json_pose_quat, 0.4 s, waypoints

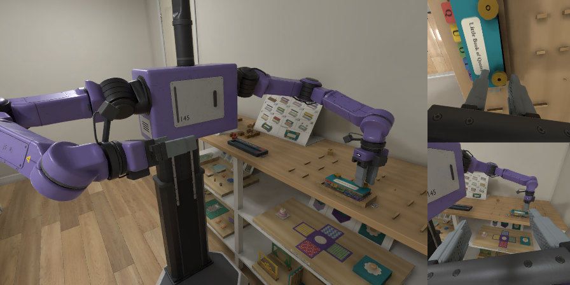R 371 -202 327, -18 98 -7, 95 19 23, 94. L 496 429 65, -1 0 -100, 33 95 0, 33. Base. Camera 821 -390 505, -79 50 -35, 55 83 -5
{"right": {"position": [0.371, -0.202, 0.327], "rotation": [0.470, -0.400, -0.612, -0.494], "gripper": 0.094}, "left": {"position": [0.496, 0.429, 0.065], "rotation": [0.003, -0.165, -0.986, 0.001], "gripper": 0.033}, "base": [0.000, 0.000, 0.000]}

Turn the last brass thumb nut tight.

{"left": {"position": [0.495, 0.430, 0.060], "rotation": [0.002, -0.165, -0.986, 0.000]}}
